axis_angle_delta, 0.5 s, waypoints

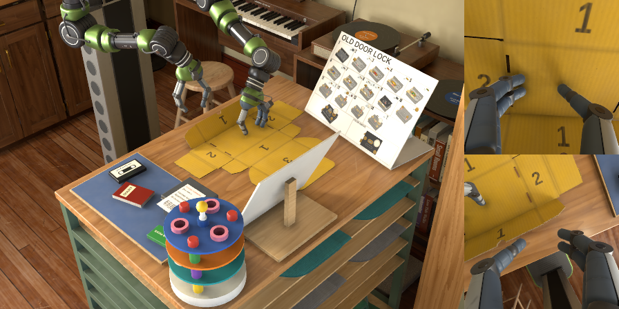R 456 -86 108, 24 -15 -96, -33 -94 6, 50, tips 0 -34 145, 12 33 147, -12 33 147. L 595 50 20, 1 0 -100, 0 -100 0, 50, tips 0 34 146, 12 -34 147, -12 -33 146. Base. Camera 1784 -1126 1160, -59 54 -60, 69 72 -4

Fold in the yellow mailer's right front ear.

right position: 2.9 -3.3 -5.5; rotation: 0.43 0.10 -0.90 34.3; gripper: 5.0; thumb: 0.0 0.0 0.0; index: 0.0 0.0 0.0; middle: 0.0 0.0 0.0
left position: -0.7 0.3 -1.5; rotation: 0.14 0.91 -0.38 0.5; gripper: 5.1; thumb: 0.0 -0.2 0.1; index: 0.0 0.3 0.0; middle: 0.0 -1.0 0.2
base: 0.0 0.0 0.0
